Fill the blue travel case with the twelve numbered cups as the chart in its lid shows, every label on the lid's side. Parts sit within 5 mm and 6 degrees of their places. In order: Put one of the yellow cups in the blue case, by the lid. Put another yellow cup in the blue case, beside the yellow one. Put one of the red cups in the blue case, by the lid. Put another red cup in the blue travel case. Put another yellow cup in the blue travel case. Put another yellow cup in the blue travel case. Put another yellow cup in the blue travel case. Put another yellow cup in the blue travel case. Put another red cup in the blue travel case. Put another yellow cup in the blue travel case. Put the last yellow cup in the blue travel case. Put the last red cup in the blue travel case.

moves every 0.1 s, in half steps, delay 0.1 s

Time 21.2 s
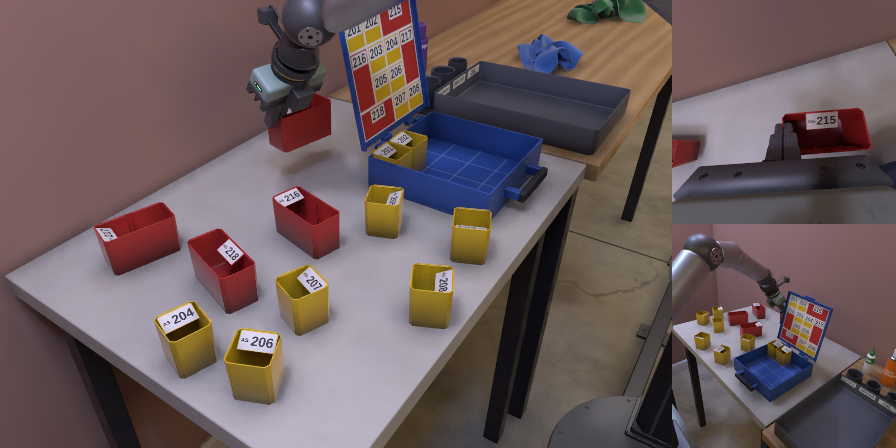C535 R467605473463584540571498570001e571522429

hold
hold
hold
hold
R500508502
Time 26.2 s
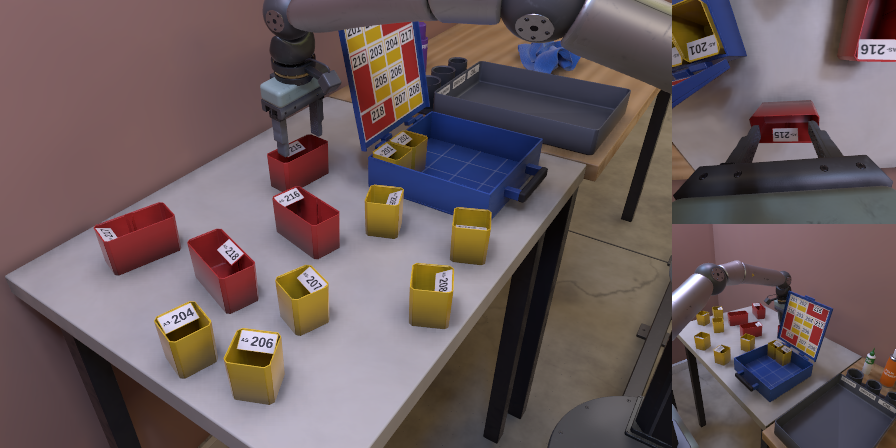C535 R479619479500599515432511428068e556545425

R501534506
R501524504
R498512502500500500516
hold
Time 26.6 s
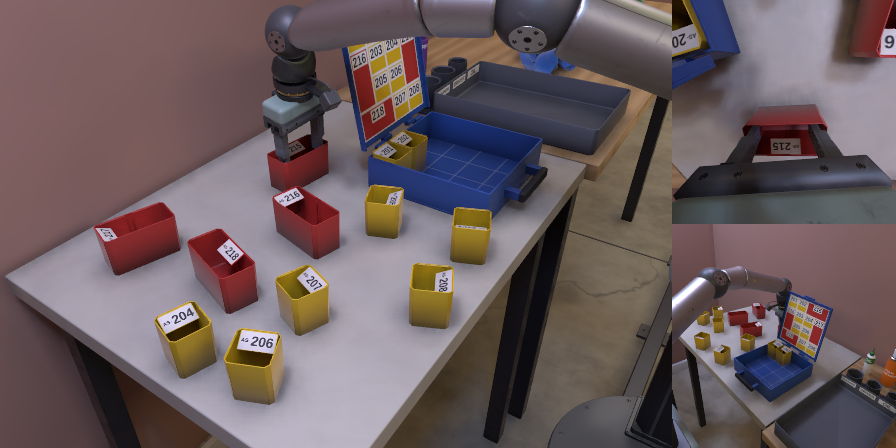C535 R479624480500599515432511428082e555548426

hold
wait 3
R500486500
R501466496
R510434485500498502500
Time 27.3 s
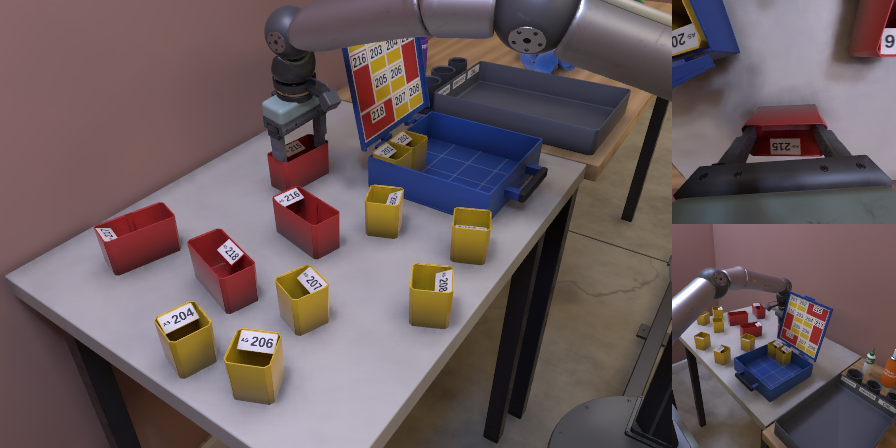C535 R479622480500599515432511428082e555546425

R522414469
R541414442500498500500
R560434420500496498500
R579460409
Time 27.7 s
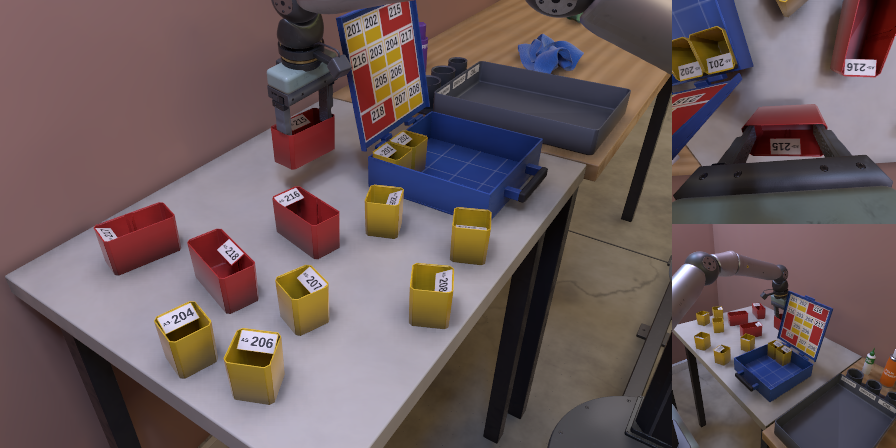C535 R485606470499599515433510426082e564527413

R592484414500496500500e570410420
R606496434500496500500
R616500463500496498500
R616500511500496498500
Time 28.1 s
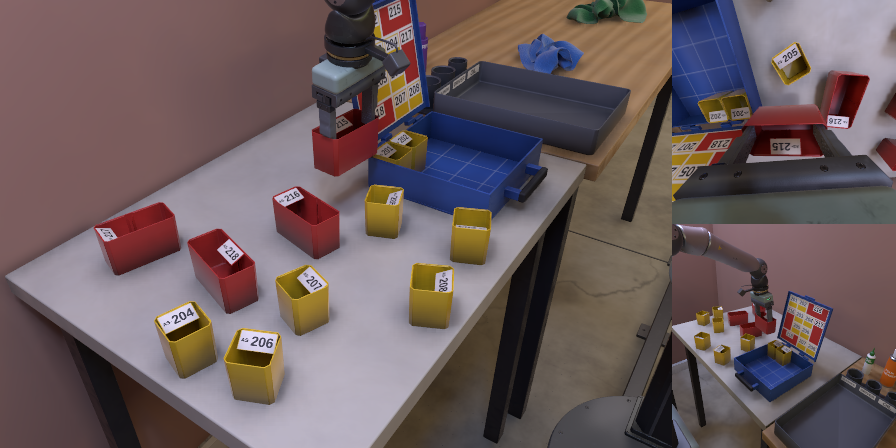C535 R507602454498599515435510424082e581508400

R606500555500496498500
R588500589500496498500
R570500608500496498500
R558502620500494500500
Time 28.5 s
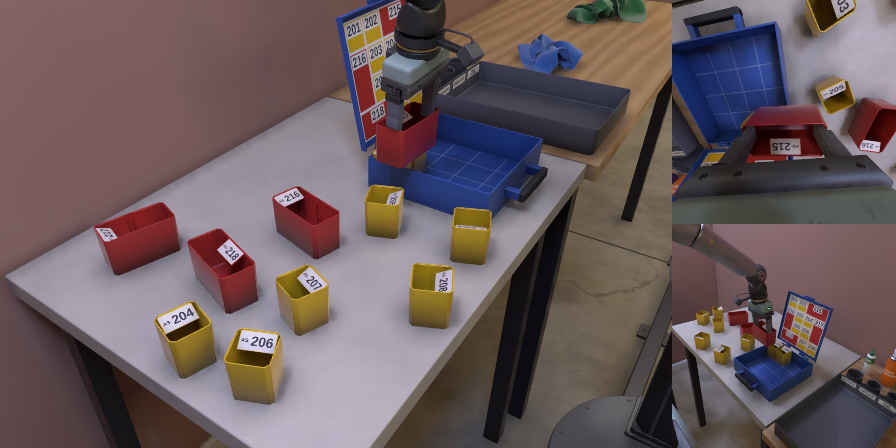C535 R528602467498599515438510422082e590501408

R548504623
R537510614500496500500
R529516601
R519514572502498500500
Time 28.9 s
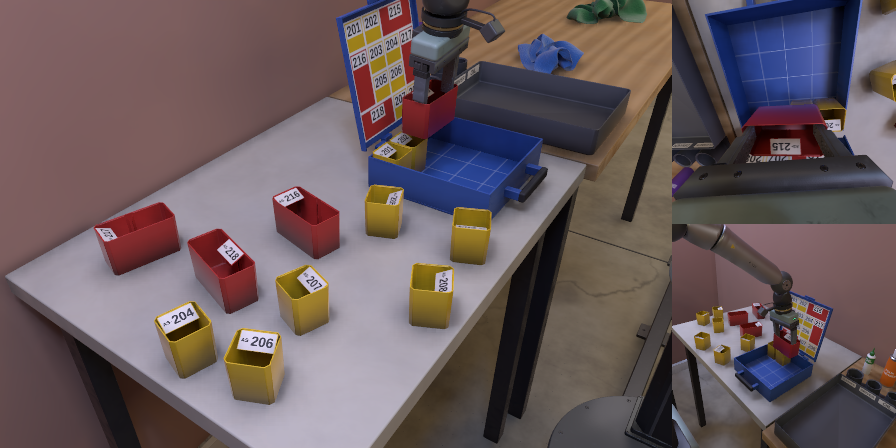C535 R538604493497599514441510420082e588504422

R509510539
R504504516
R503502506500500500500
R500500500
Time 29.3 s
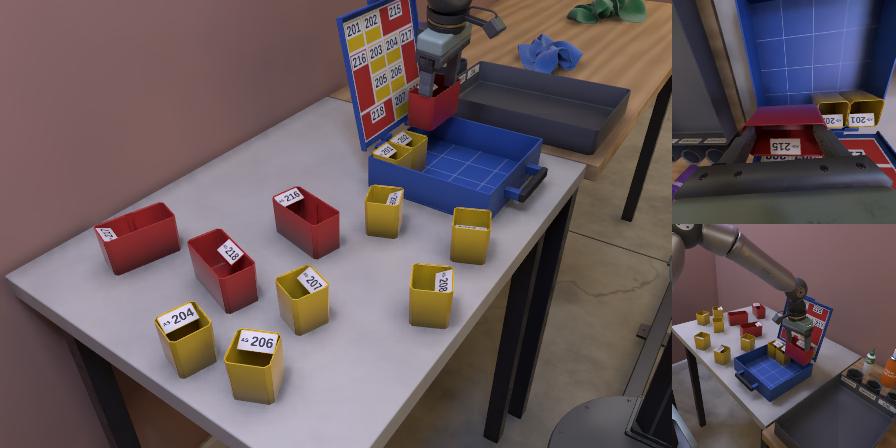C535 R540606501497599515441510420082e587505426

hold
hold
hold
R498508498
R498518498
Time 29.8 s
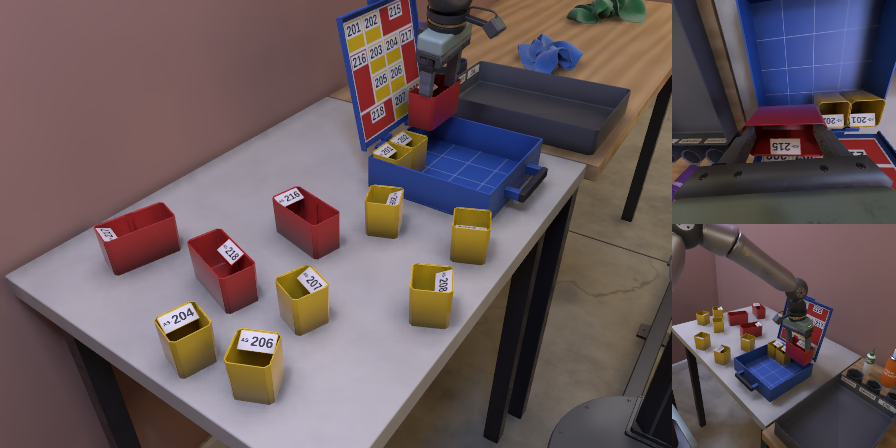C535 R540606501497599515442510420082e586506426

R498532498
R498546500
R498554500
R500554502
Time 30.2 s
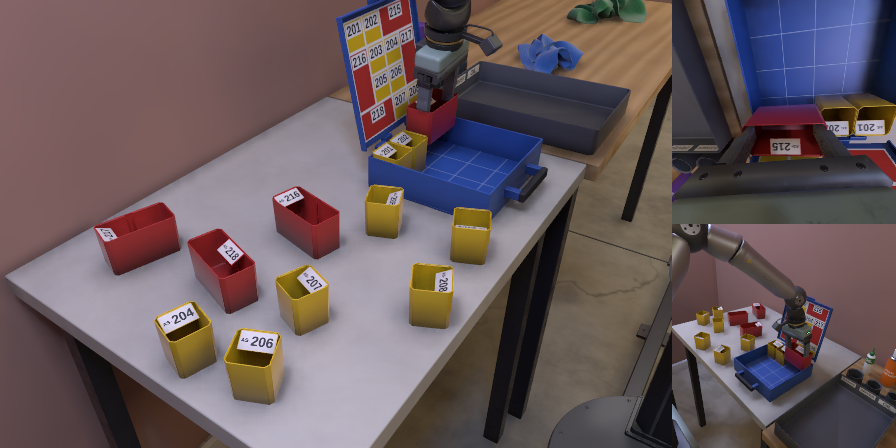C535 R540616501498599515442510419082e583509428

R500546500
R498534500
R500518500
R500508500
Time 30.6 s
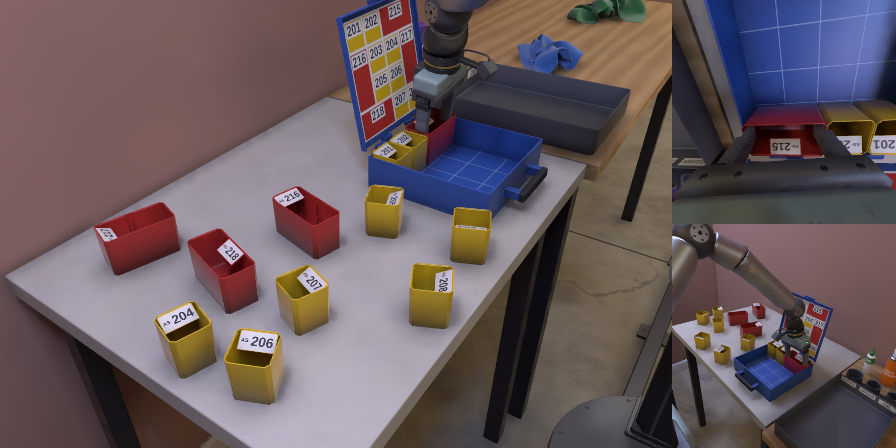C535 R539623501498599515442510420082e580512430

hold
R500502500500500498493
hold
hold
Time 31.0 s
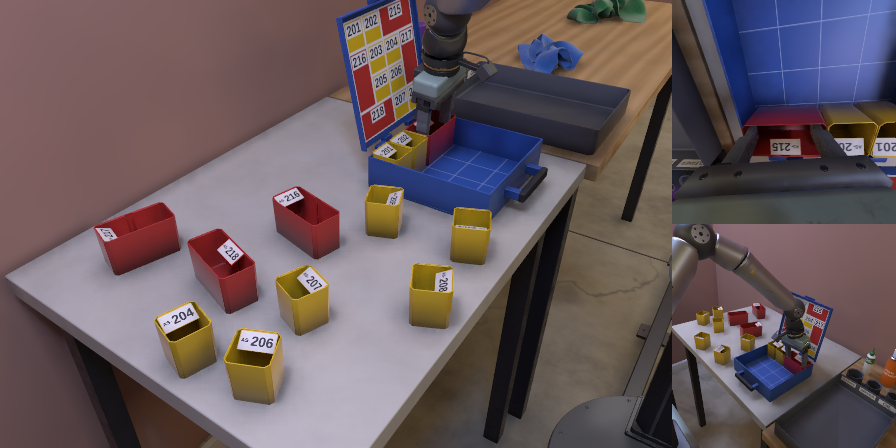C535 R539624501498599515442511420075e579513430

hold
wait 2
R500484498
R499468494
R498448488500500502500
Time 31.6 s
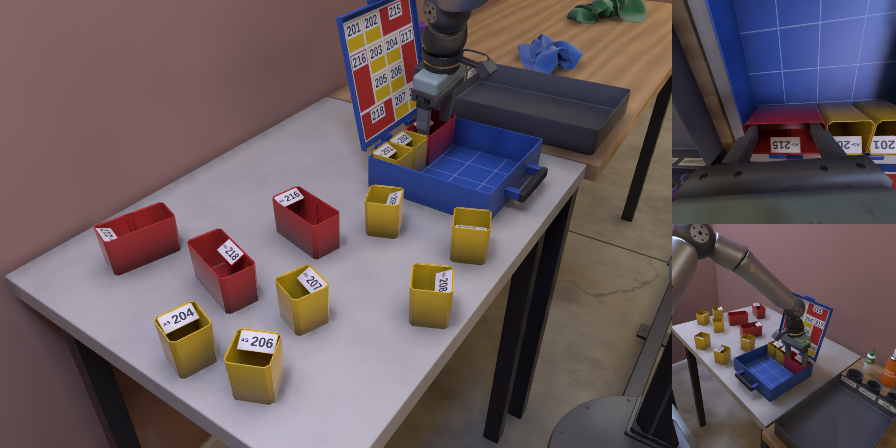C535 R539620500498599515442511419075e581511428

R491440481502500504460
R473456465507502511460
R448480444511506521460
R428494423514508530476
